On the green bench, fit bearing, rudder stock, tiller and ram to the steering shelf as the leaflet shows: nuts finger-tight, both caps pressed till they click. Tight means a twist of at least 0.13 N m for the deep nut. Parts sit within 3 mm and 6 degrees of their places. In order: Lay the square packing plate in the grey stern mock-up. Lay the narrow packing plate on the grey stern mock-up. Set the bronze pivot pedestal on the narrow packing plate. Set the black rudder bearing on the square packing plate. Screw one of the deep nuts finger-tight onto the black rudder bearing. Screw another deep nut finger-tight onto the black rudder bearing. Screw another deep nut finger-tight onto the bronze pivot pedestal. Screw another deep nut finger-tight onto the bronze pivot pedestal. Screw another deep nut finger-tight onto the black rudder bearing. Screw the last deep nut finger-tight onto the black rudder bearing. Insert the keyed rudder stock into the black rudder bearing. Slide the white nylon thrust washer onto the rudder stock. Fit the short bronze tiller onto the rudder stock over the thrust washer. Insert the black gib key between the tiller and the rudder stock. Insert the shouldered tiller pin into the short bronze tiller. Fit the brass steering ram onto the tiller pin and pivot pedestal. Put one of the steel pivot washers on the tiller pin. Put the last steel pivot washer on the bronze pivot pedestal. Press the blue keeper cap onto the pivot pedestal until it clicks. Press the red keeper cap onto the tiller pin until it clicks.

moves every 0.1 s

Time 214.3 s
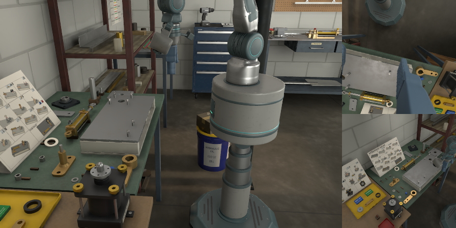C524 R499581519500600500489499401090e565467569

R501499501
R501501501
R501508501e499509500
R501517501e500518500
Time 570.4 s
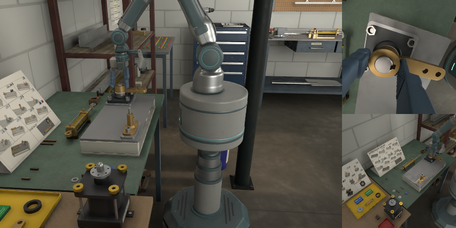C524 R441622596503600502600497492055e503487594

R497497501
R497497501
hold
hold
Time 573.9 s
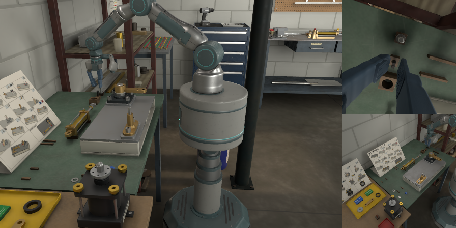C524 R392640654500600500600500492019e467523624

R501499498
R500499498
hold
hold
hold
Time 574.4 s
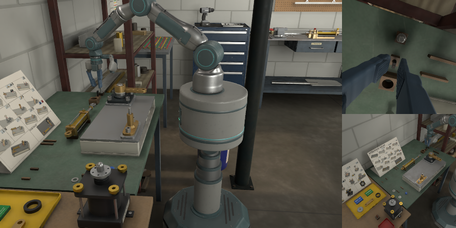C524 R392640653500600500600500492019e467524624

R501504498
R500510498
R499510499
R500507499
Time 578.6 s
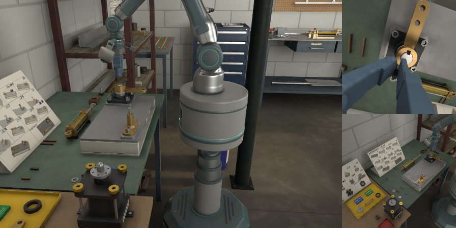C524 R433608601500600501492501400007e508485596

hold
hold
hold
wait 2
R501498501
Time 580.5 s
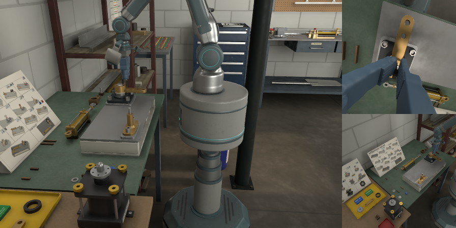C524 R442609595500600500492500400007e514482593

R501501500
R501502500
R501501500
R501501500
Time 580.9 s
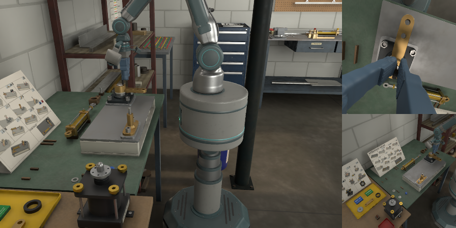C524 R441610595500600500492500400007e513483593

hold
R500500500
R499500500
hold
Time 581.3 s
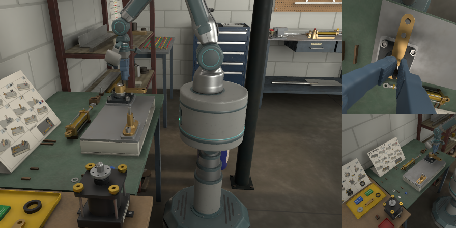C524 R441611595500600500492500400007e512483594

R500500500
R500501500
R500502500
R500502500
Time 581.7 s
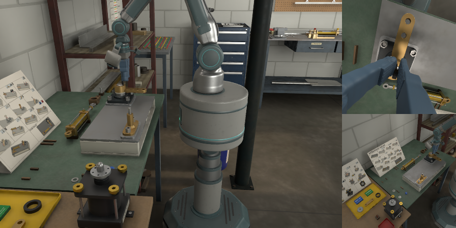C524 R441612595500600500492500400007e512483593

R501502500
R501503500
R501503500
R501504500
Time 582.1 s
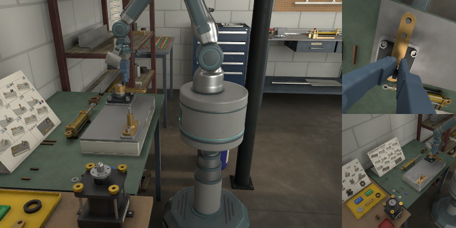C524 R441613595500600500492500400007e511484594

R501504500
R501504500
R501504500
R501504500
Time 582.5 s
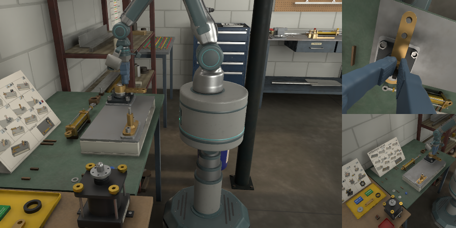C524 R441616595500600500492500400007e509484594

R501503500
R501503500
R501504500
R501504500
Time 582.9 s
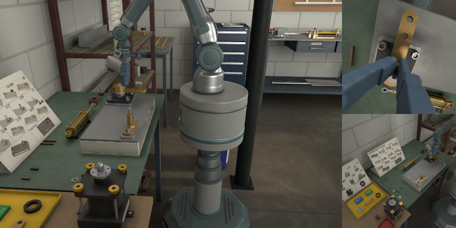C524 R441618595500600500492500400007e508485594

R501503500
R501499500
hold
hold
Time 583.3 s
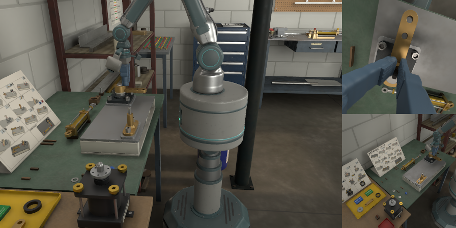C524 R441618595500600500492500400007e507485594

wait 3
R501499500500500500510
R501499500500499500509
R501498500
R501498500500500500500
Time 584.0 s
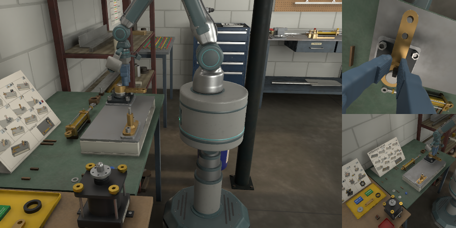C524 R441618595500600500492500400016e508485594

hold
hold
R500483500
R498469503500502500500
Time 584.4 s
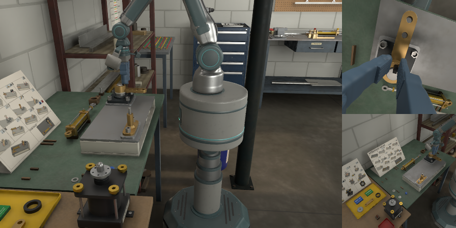C524 R441613595500600500492500400016e509484594

R488475518500508500500
R475491536500515500506
R465499547500520499500
R464500549500521500500
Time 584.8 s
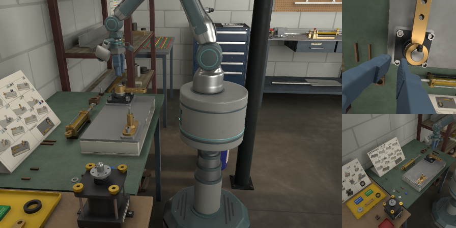C524 R431609608500600500473500404018e505486598

R466499549501521500500
R466499549501521500500
R465501549501521501500
R465505549501521501500
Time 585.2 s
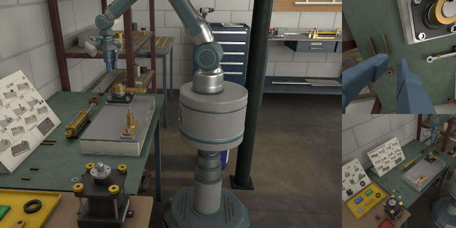C524 R414609632501600499441500419022e493494608

R467513547501520500500
R469523544501519500500
R471534540502518501500
R474540536502516501500
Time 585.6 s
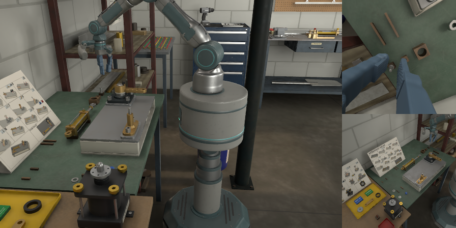C524 R400621651501600499421501439022e479508619

R476543533501514501500
R477542532501513501500
R482535525501511501500
R487525518501509501500
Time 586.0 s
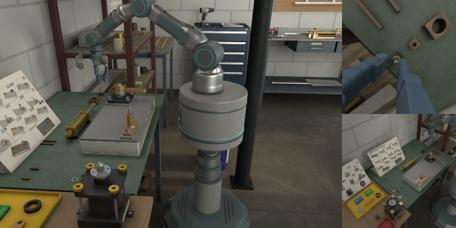C524 R391638664502600499411501455022e467525628

R494512509
hold
hold
R500499498
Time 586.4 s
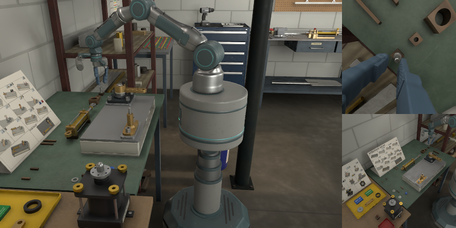C524 R390640665501600500410500457022e466529630

hold
R500503499
R499507500501501501500
R498511500
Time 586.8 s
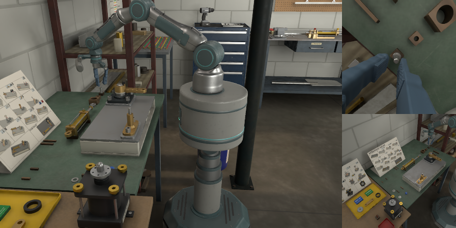C524 R389642665500600500409500458022e465530630

R499511499500501500500
R500511499
R501511499
R501509499
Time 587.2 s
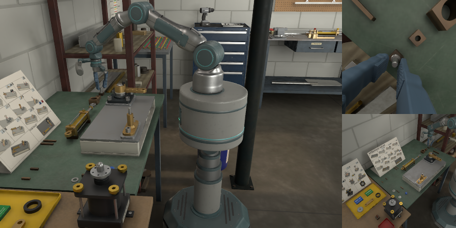C524 R389648665500600500409500458022e463534631

R502507499
R502505499
R501504499
R500502499
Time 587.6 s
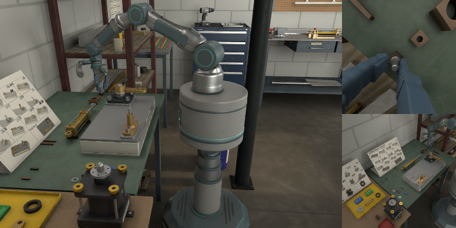C524 R389650665500600500409500458022e462535631

hold
R501499499
R501499499500500501478
hold
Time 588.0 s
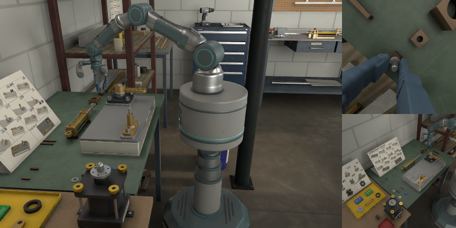C524 R389651665500600500409500458013e462536631

hold
R501498499
hold
R500498498
hold
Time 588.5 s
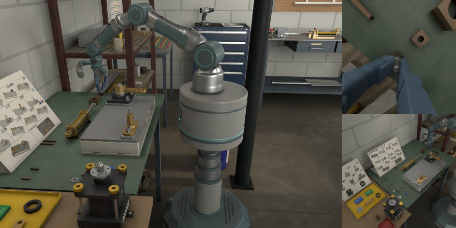C524 R389651666500600500409500458010e463535631

hold
R500486498
R502474496
R512464486500499500500
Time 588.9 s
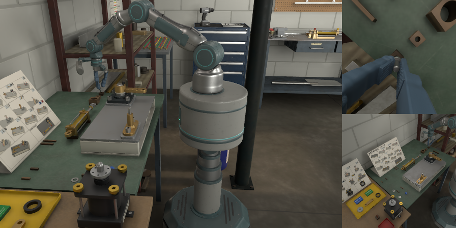C524 R390644664500600500409500458010e464532631

R523462476500497500500
R529460471500496500500
R532460469500497499500
R533461468500497499500
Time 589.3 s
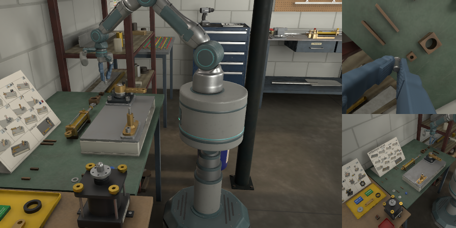C524 R402628652499600501411499454010e475513623

R534464466499496499500
R537470464499496499500
R539477462500496499500
R541485459500495499500
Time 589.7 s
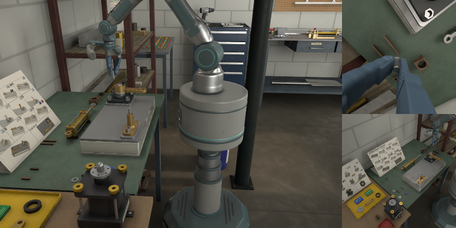C524 R418617636499600501415499448010e490497613

R542492458499495499500
R542497458499496499500
R542498459499496499500
R542498458500495499500
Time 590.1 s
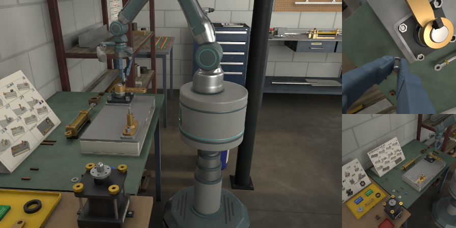C524 R436616619499600501418499442010e503487603

R543499458500495499500
R543499459499495499500
R540499461499496499500
R533499468499497499500
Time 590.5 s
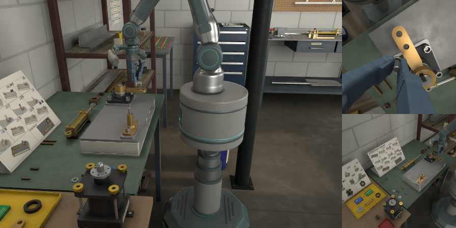C524 R453616601499600501422500437010e517482596

R524499477499497499500
R513499489
R504499497
hold
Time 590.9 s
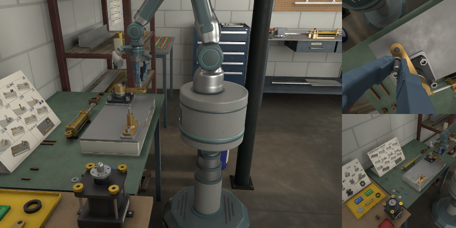C524 R457616597500600500424500435010e521480594

hold
hold
R503499499
R504499498
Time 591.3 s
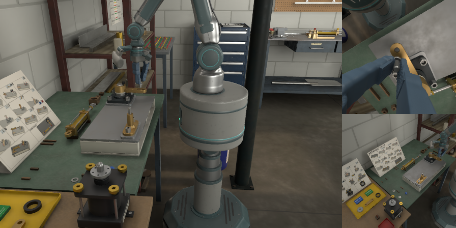C524 R458616597500600500424500436010e521480594

R505499497
R505500497
R505500497
R505500498
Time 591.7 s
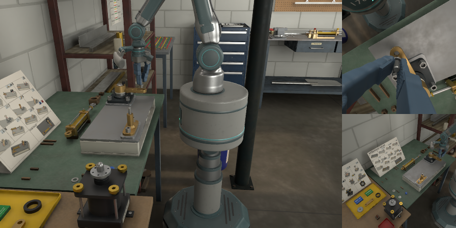C524 R460616595500600500424500435010e522480594

R505500498
R505500497
R504499497
R504499498
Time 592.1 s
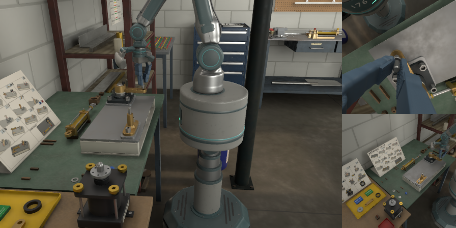C524 R461616594500600500424500436010e523480593

R503501499
R502504500
R501505500
R501504500
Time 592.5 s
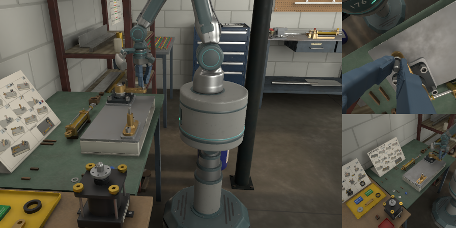C524 R462618594500600500424500436010e522480593

R501504500
R501505500
R501505500
R501504500
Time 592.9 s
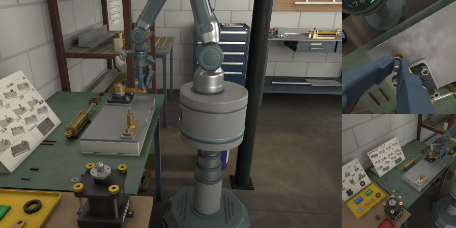C524 R462621594500600500424500435010e520481593

hold
R501499500
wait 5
R501499500500500500519
hold
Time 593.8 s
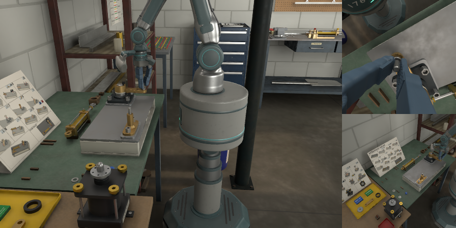C524 R462621594500600500424500436010e520481593

hold
hold
hold
hold
R501491500
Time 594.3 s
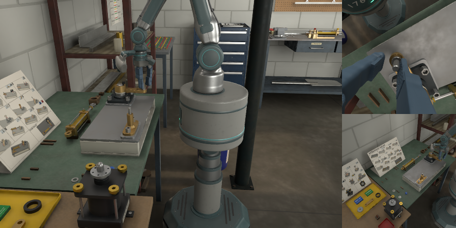C524 R462621594500600500424500436029e520481593

R500482499
R500476499
R497476498500496500500
R483484489501482500500
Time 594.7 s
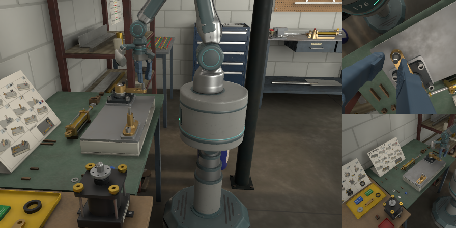C524 R461612594500600500425500434029e527479593

R469493480502467499526
R461498474502458498500
R459499472502456498500
R459499472502455500500
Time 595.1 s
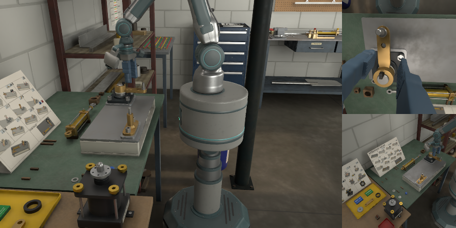C524 R445610583501600504474505404056e515482589

R459499473502455500500
R459500473502455501500
R458502473501456501500
R458509473501456502500
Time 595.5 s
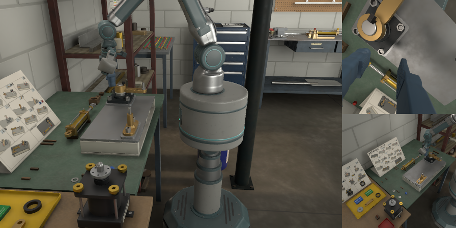C524 R427611571497600508541508409055e502488583

R458517473501456502500
R461528474501459502500
R464536477500462503500
R466540478500464503500
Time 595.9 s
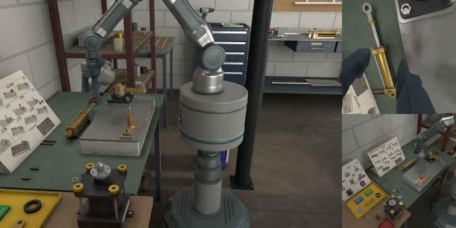C524 R409623559491599506586511451055e486498576

R469539480499467503500
R476532484499473503500
R483523489499481503500
R492511495499490502500
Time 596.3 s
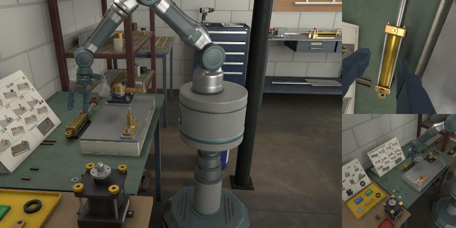C524 R398637552486599502599514490055e475509571

R498503499
R500498501
hold
hold
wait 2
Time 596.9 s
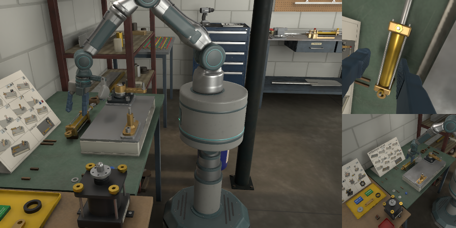C524 R397638551486599501599514492055e474510571

R501498502
hold
hold
hold
R502504499
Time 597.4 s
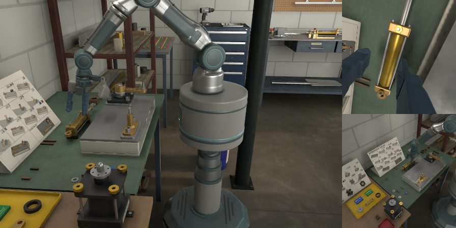C524 R397638552486599501599514492055e474510571

R503510497
R502514498
R499515500
R498514501500501501500
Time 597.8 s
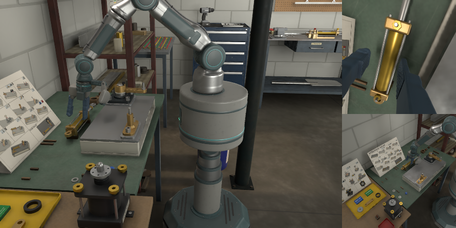C524 R397643551486599501599514492055e472513570

R500512502
R500508501
R500506501
R500505501
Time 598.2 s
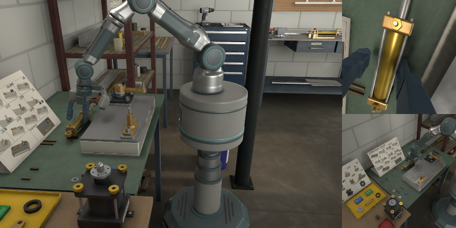C524 R396649551485599501598515491055e469516569

R501503501
R501501501
hold
hold
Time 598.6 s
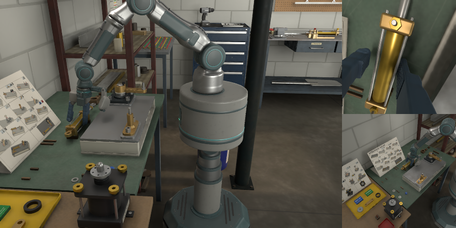C524 R396650551485599501598515491055e469517569

R501498500500500500460
R501498500500500500460
R501498501500500500460
R501499501500500500460
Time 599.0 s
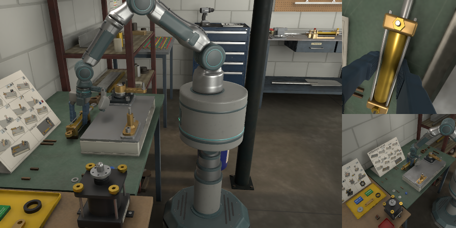C524 R396650551485599501598515491036e469517569

R502499501500500500490
R502499501500500500490
R501499501500500500490
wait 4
R502493501
R503485501
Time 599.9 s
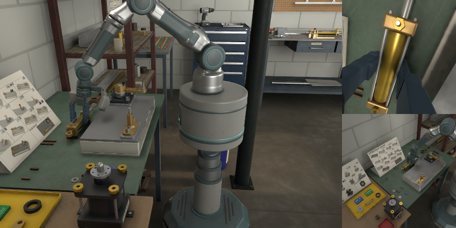C524 R397650551486599501599514491036e469517569

R510472500
R518460499
R526450498
R529449498
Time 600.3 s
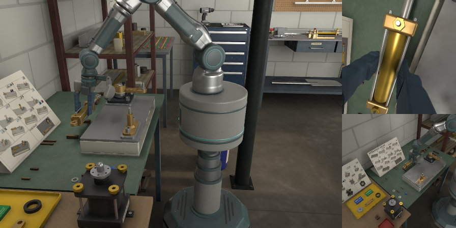C524 R405634550486599501599514491036e478506571

R529451498
R529454498
R531454498
R534457498
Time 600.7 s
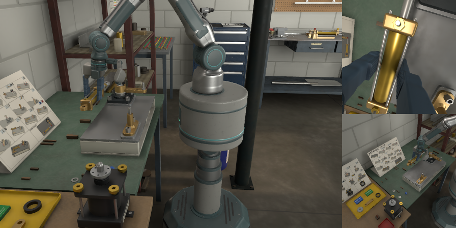C524 R418617549486599501599514491036e495493574

R539464497
R544473496
R548483496
R550491496
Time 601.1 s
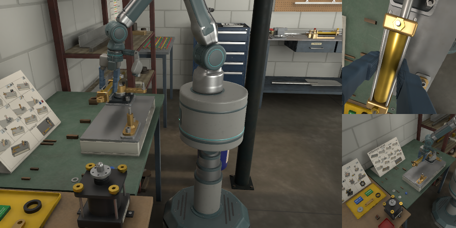C524 R435609547485599501599515491036e512485577

R548494496
R543494496
R533494498
R523495499
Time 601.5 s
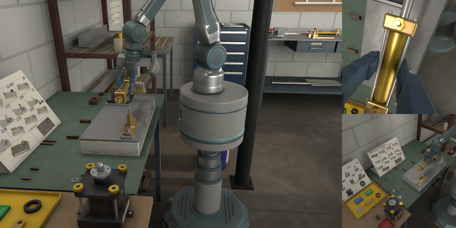C524 R454609546486599501599514491036e523481580

R511495499
hold
R500494500
R501494501
